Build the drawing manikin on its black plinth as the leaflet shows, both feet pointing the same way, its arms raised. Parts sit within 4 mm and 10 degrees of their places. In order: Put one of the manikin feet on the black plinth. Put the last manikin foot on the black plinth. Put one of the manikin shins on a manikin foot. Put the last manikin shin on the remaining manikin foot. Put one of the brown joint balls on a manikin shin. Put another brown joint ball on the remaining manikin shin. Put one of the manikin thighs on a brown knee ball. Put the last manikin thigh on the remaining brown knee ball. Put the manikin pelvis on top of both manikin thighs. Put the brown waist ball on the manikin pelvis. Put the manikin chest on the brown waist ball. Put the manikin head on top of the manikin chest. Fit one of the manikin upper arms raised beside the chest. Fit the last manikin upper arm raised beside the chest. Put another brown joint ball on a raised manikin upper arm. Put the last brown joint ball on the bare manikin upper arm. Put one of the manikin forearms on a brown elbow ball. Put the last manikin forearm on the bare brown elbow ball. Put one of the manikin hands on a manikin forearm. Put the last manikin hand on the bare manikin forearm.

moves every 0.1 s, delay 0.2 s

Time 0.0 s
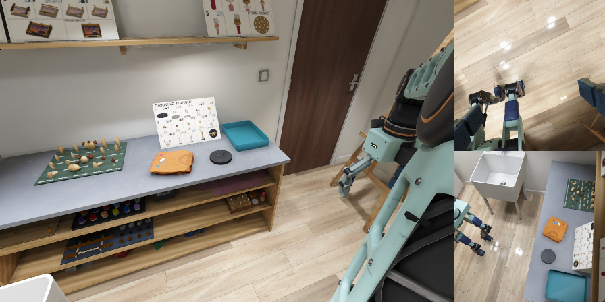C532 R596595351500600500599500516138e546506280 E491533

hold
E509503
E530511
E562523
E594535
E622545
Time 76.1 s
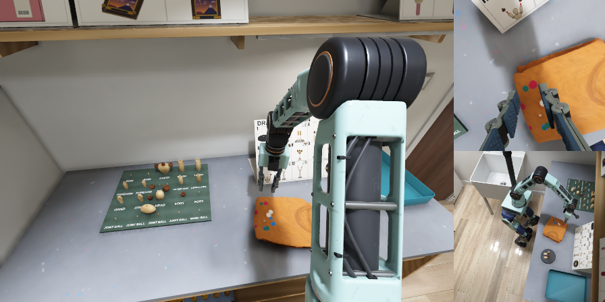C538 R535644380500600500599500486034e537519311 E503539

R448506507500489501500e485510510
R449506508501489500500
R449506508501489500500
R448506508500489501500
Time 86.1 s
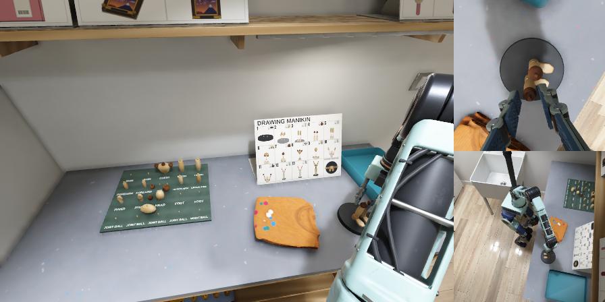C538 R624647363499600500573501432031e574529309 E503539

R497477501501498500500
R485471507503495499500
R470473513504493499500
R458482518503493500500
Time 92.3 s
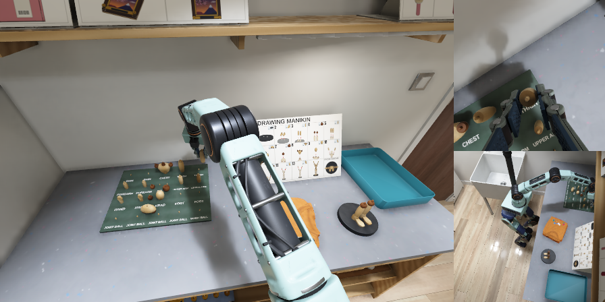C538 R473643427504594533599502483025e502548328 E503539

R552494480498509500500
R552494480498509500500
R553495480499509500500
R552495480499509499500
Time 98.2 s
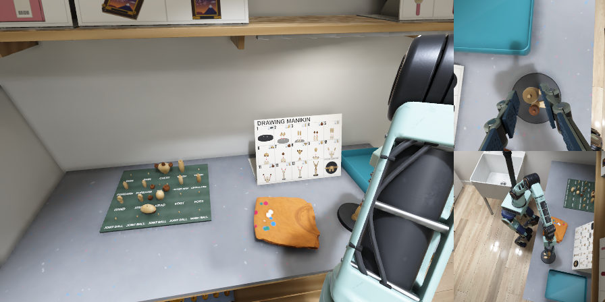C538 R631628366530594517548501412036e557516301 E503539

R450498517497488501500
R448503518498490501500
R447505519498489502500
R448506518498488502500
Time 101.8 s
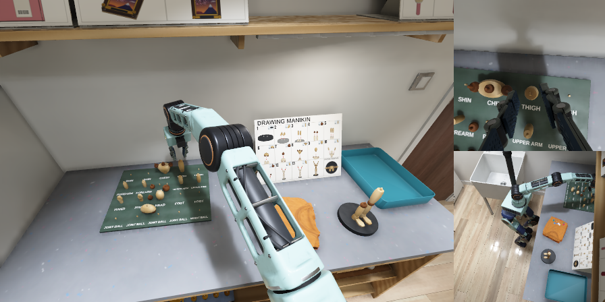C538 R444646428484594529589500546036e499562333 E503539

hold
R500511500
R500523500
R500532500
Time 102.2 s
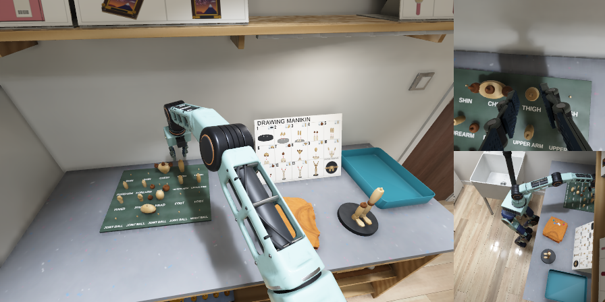C538 R444645428483594530589501546036e500561333 E503539

R500531500
R500523499
R500514500
hold
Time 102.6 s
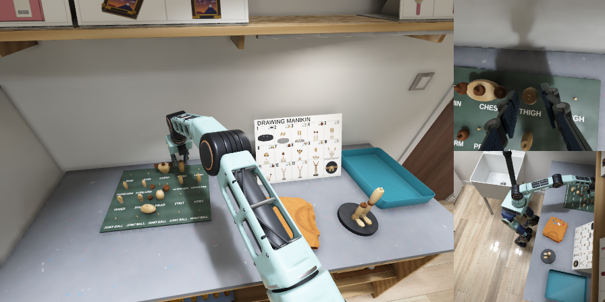C538 R444657428483594530589501546036e499567335 E503539

hold
R500499500
R500500500500500500464
hold
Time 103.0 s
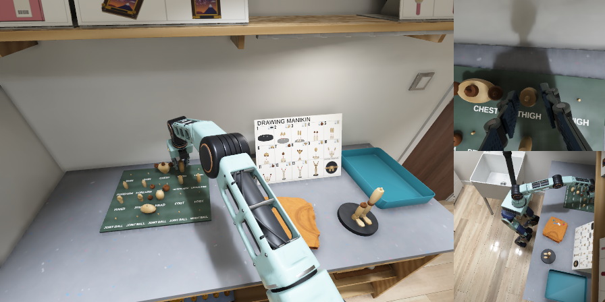C538 R444661428483594530589501546036e499568335 E503539

hold
hold
hold
hold
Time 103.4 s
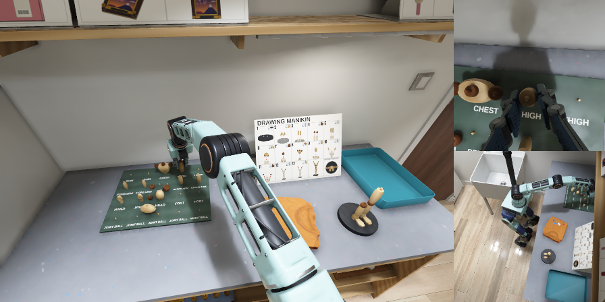C538 R444661428483594530589501546025e499568335 E503539

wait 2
R500488500500502500500
R503477499499504500500
R513469495497509500500
R526470491496514500500
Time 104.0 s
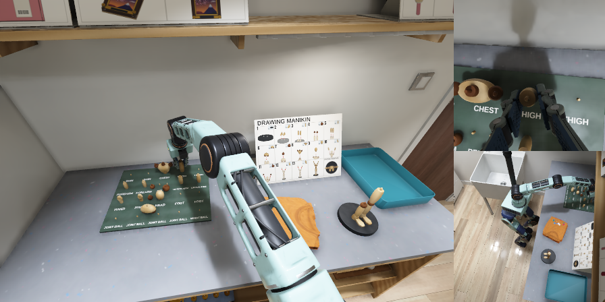C538 R444659428484594530589501545025e499567335 E503539

R538475487496515500500
R547482484496514500500
R551489483496513499500
R552492483497513499500
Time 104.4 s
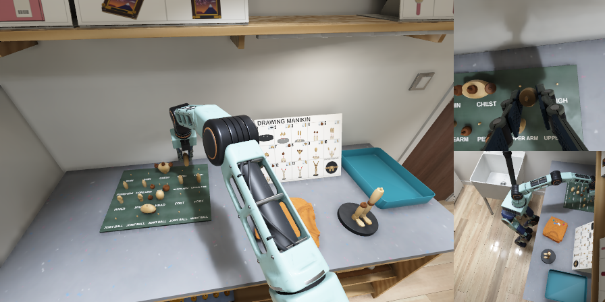C538 R454647425488595529596503529025e503554331 E503539

R552494483497513499500
R551494483497514499500
R551494482497514499500
R552494482497514499500
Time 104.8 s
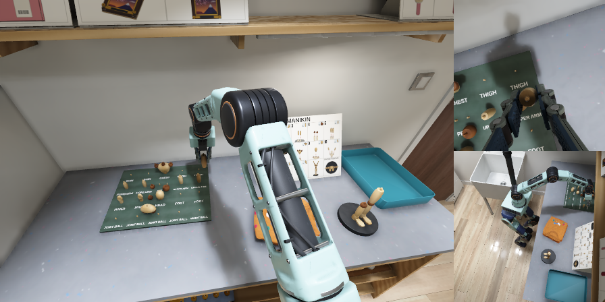C538 R476643418494596527599503510025e512538326 E503539

R552494482497514499500
R552494483498514499500
R551493483498514499500
R552493483498514499500
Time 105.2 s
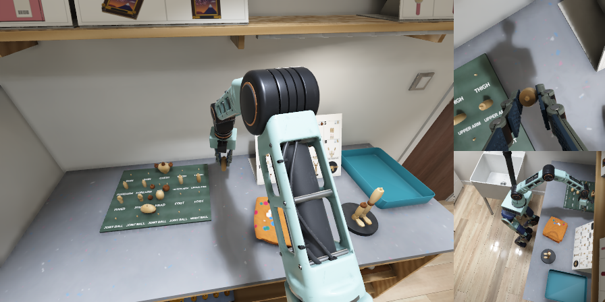C538 R499640410500597524599503488025e519529320 E503539

R550494483498514499500
R551494482499514499500
R551493482499514498500
R552493483499514498500
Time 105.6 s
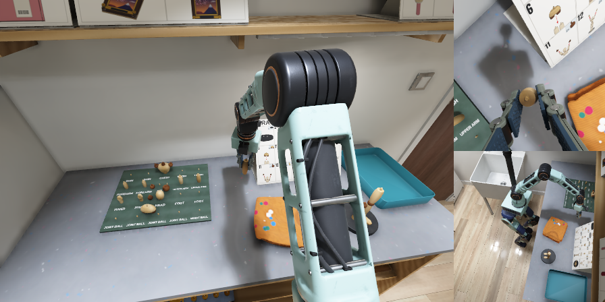C538 R521637403506598521595502468025e526522314 E503539

R552494483500514498500
R551494483500514499500
R551493482500514498500
R551494482500514498500
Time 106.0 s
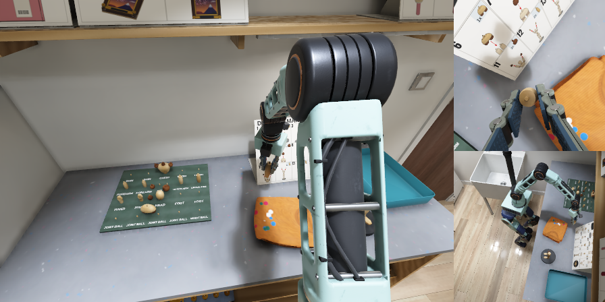C538 R543635395512597519586500449025e531518309 E503539

R551494482500514498500
R551494483501514498500
R551494483501514498500
R551493483501514498500
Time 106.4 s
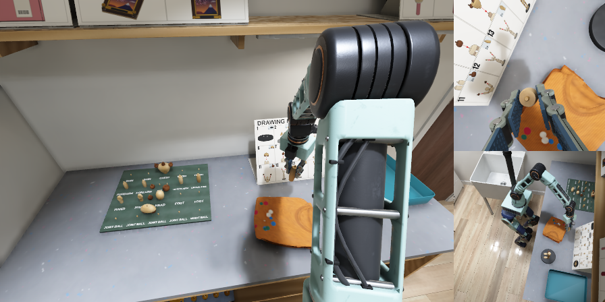C538 R566632388518597517573499432025e536515305 E503539

R550493483501514498500
R551494483502513497500
R551494483502512497500
R551495483502512498500
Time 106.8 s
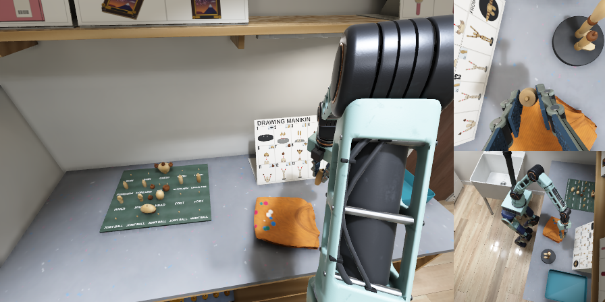C538 R588629381523596514557498418025e541514303 E503539

R550497483502512498500
R547501484502512498500
R535506488502510497500
R521510493501508498500
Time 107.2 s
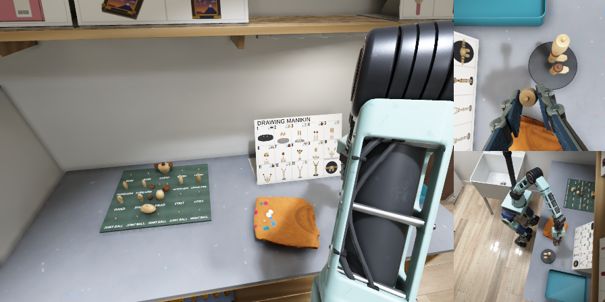C538 R611627373528595512541500409025e547515303 E503539

R508506497
hold
R499500500
hold
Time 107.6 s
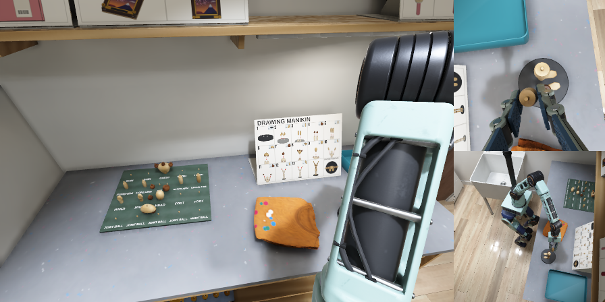C538 R621630370532594510530501405025e550517306 E503539

hold
R500500500
R501501497
R502502492
R504503489
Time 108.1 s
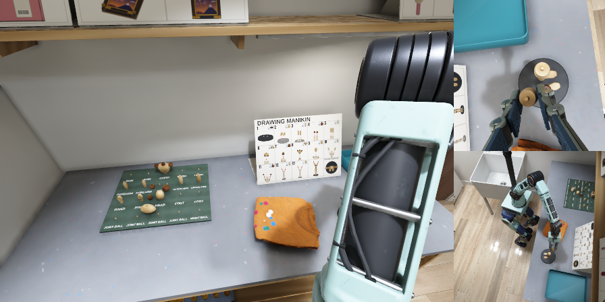C538 R621630370532594511530500405025e550517306 E503539

R504503487
R504503489
R503503492
R501503495500501500500
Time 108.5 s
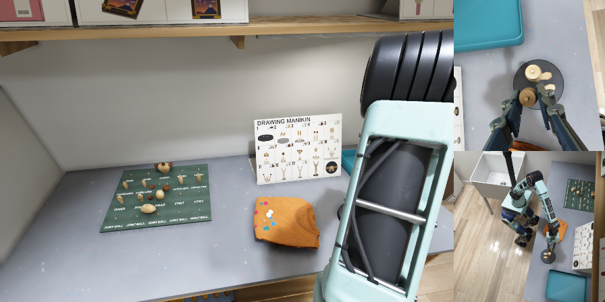C538 R623631366532594511530501405025e551516304 E503539

R500502498
R500502500
R500504500
R500506500
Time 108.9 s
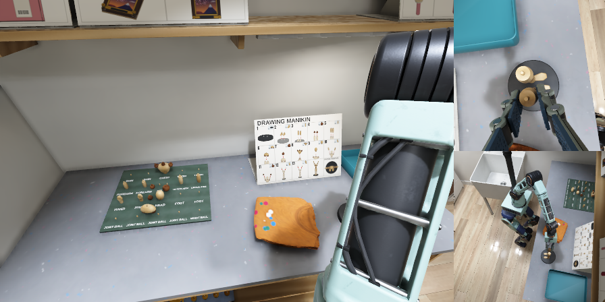C538 R623632363532594511530501404025e551516304 E503539

R500506500
R500506500
R500506500
R500505500
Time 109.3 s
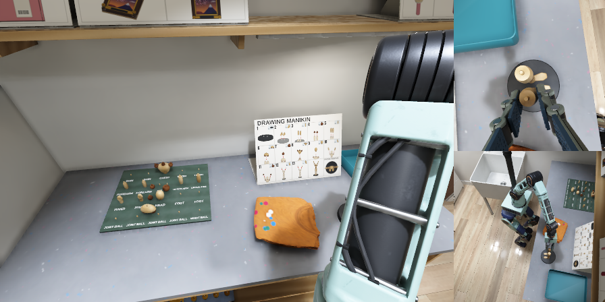C538 R623635363532594510530501404025e551517305 E503539

hold
hold
hold
R500502500500500500511
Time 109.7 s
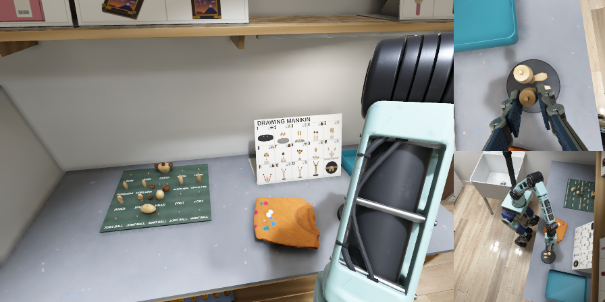C538 R624636363532594511530501404025e552517306 E503539

hold
R500501500
hold
hold
hold
